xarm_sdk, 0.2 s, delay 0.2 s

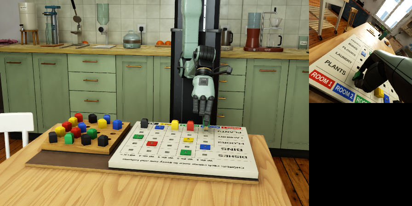R 497 128 77, 2 0 -100, 100 6 2, 10, tips 19 35 148, 21 74 150, 8 54 75, -14 51 68. Camera 1775 248 463, -94 -23 -25, -24 97 1
arm.set_servo_cartesian([496.6, 128.2, 77.4, 179.0, 0.1, 93.4])
arm.set_gripper_position(73)
arm.move_thumb(19.3, 35.1, 148.2)
arm.move_index(21.0, 73.8, 150.0)
arm.move_middle(8.3, 54.3, 75.5)
arm.move_ring(-13.5, 51.4, 67.6)

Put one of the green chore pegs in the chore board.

arm.set_servo_cartesian([497.4, 128.5, 69.7, 179.0, 0.2, 93.1])
arm.set_gripper_position(0)
arm.move_thumb(21.3, 49.6, 144.3)
arm.move_index(23.2, 59.7, 145.8)
arm.move_middle(8.3, 54.3, 75.4)
arm.move_ring(-13.5, 50.6, 68.1)
